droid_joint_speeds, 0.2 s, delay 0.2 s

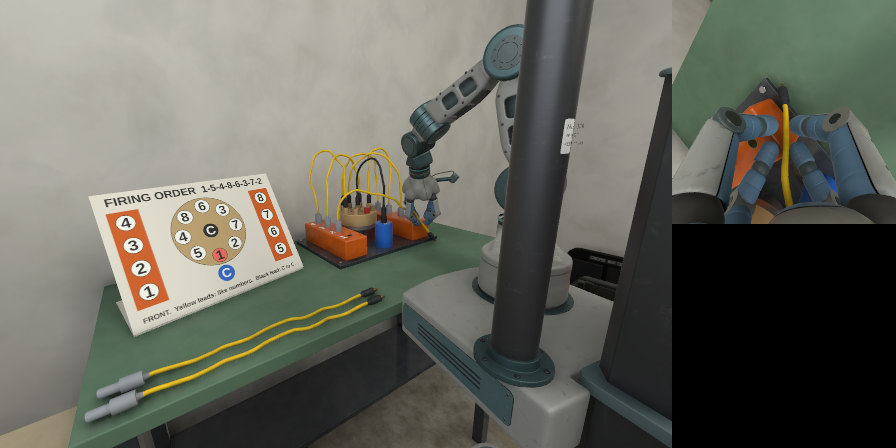R joints 53 -77 4 128 26 37 -97, 502 -114 94, 26 -27 -93, -19 93 -32, 25, tips 0 -22 158, 22 0 157, 0 22 158, -22 0 158. Torso joints 577. Base. Camera -284 476 355, 90 -33 -27, -36 -93 -5

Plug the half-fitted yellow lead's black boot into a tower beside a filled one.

[0.00, 0.00, 0.00, 0.00, 0.00, 0.00, 0.00, 0.95, 0.000, 0.023, 0.000, -0.017, 0.000, 0.000, 0.000, -0.021, 0.000, 0.025, 0.000, 0.000, 0.000, 0.000, 0.000, 0.00]
